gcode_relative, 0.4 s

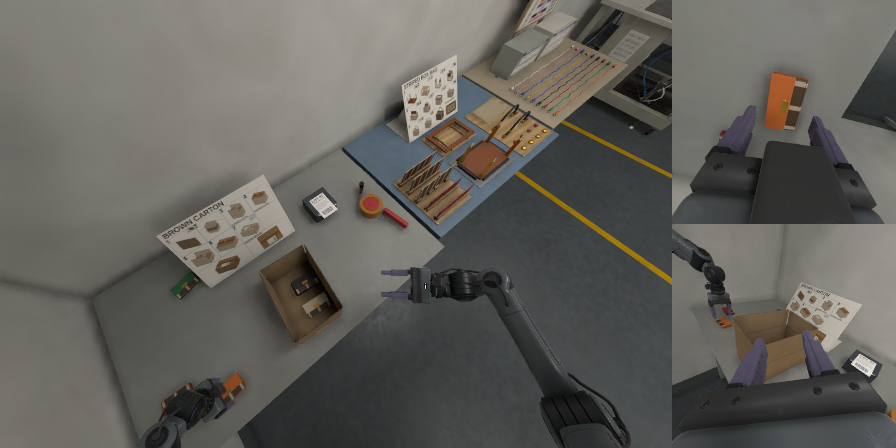R 389 -144 309, 8 98 -16, 94 -2 34, 50. L 89 370 66, 0 0 -100, -73 -69 0, 76. Base. Head 0 63. Camera 223 0 1019, 45 0 -89, 0 -100 0

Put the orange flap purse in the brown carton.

T2 G91 G1 X0.4 Y-0.5 Z-6.1
